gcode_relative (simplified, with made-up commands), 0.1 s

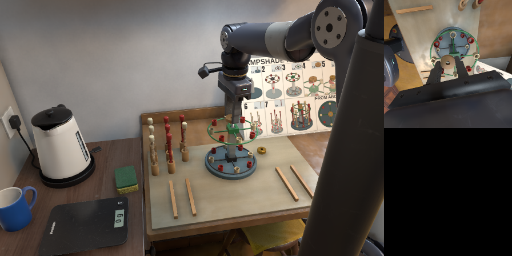R 481 257 201, 0 1 -100, 88 47 0, 34. Base. Camera -265 261 623, 84 13 -53, 14 -99 -2

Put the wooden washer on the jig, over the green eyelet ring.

G91 G1 X5.8 Y-1.6 Z0.0 A0.1 B0.0 C1.2 S0.0
